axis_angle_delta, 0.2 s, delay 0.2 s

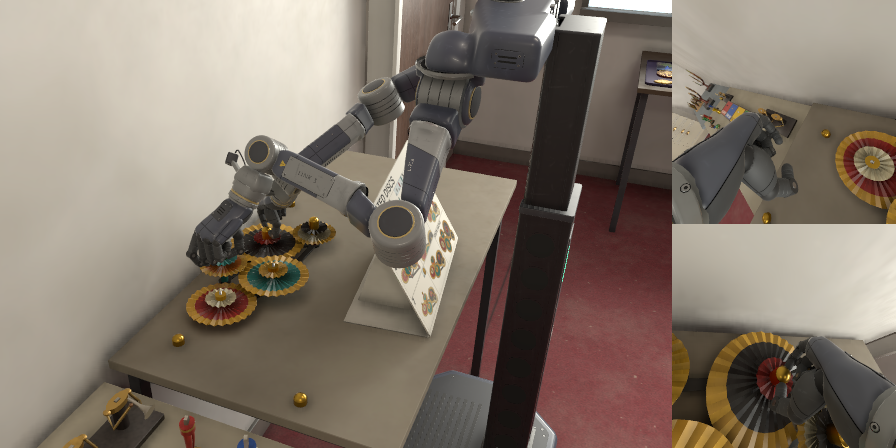R 535 115 847, 0 0 -100, 78 -63 0, 11, tips 18 29 106, 17 66 108, 7 45 65, -10 43 58, -21 41 52. L 443 481 1003, -1 0 -100, -54 -84 1, 19, tips 16 -23 107, 17 -71 108, 6 -43 74, -10 -40 66, -21 -39 59. Base. Camera -201 1402 1735, 34 -79 -50, -92 -40 0

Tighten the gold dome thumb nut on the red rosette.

right position: 0.2 -0.1 0.0; rotation: 0.00 0.00 1.00 38.1; gripper: 1.8; thumb: 0.0 -0.5 0.0; index: 0.0 0.4 0.0; middle: 0.0 0.0 0.0; ring: 0.0 0.0 -0.1; little: 0.0 0.0 -0.1
left position: 0.0 0.0 0.0; rotation: 1.00 0.04 0.08 0.1; thumb: 0.0 0.0 0.0; index: 0.0 -0.1 0.0; middle: 0.0 -0.1 -0.1; ring: 0.0 0.0 0.0; little: 0.1 0.0 -0.1
base: 0.0 0.0 0.0
